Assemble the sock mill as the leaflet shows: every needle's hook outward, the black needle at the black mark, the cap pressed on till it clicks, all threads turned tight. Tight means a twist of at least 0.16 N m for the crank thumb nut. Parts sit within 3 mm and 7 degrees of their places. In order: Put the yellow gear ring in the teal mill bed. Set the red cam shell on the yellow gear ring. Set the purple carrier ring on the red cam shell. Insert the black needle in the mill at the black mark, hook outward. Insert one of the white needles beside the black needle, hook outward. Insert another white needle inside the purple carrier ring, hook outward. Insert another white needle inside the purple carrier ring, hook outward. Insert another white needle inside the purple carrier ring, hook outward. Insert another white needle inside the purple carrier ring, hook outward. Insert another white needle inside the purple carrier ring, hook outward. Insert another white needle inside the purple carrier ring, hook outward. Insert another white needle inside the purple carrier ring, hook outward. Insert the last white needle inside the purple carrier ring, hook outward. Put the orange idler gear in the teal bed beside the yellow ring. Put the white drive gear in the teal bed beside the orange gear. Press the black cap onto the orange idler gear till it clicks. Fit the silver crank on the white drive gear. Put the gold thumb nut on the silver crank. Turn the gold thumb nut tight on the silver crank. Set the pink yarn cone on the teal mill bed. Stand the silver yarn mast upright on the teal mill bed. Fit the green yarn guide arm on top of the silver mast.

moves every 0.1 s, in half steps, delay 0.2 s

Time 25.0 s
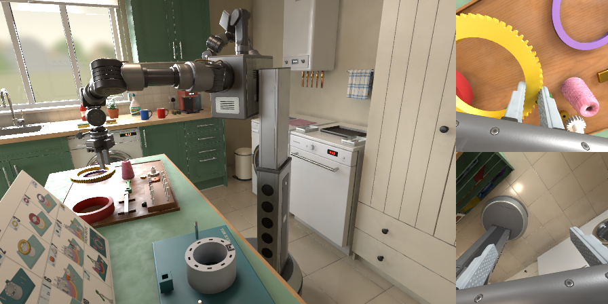C517 R469528668500600500496500600110e515437707 L361585514500600501526500597020e400493473

hold
hold
B500500503
B500500510
L500498500498500500500 B500500520
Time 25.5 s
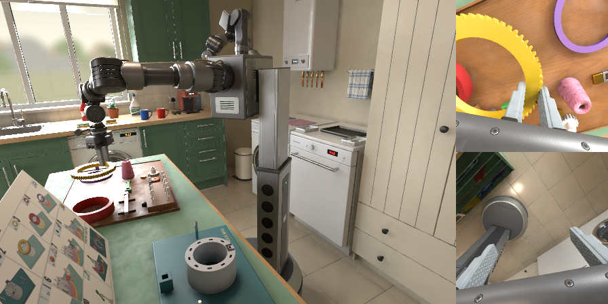C517 R469528668500600500496500600110e515437707 L361583514500600501522499598020e401493472

B500500531
L499500496 B500500542
R499498496 L501500494 B500500552
B500500559
B500500565
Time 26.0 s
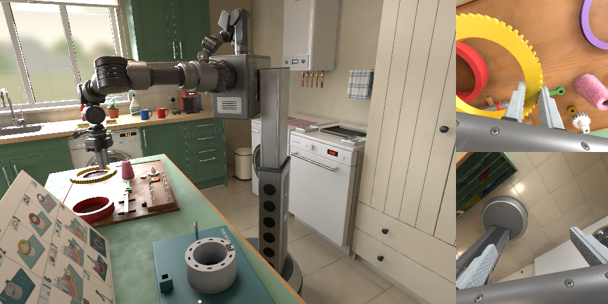C517 R461528663500600500487500599110e503437705 L367583500500600500513500599020e410493462

R500500500 B500500572
L502498499 B500500576
B500500579
B500500581
B500500581
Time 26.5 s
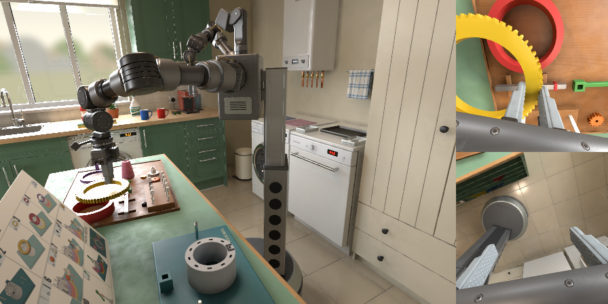C517 R441528644500600500463500593110e471437696 L391583463500600500488500599020e441493437

B500500579
B500500575
B500500571
L500498502 B500500564
B500500558
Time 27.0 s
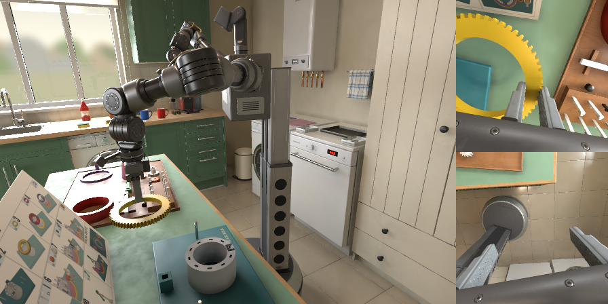C517 R424528616500600500437500578110e438437674 L430583428500600500459500591020e486493418

B500500550
B500500540
L498498501 B500500530
R499500504 B500500518
L497498503 B500500508
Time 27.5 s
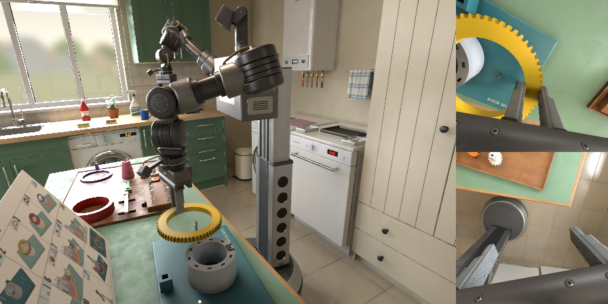C517 R418528594500600500423500564110e420437655 L461583412500600500442500581020e518493413

R499502506 L497498503
hold
R501500502
L500498500
Le496494501
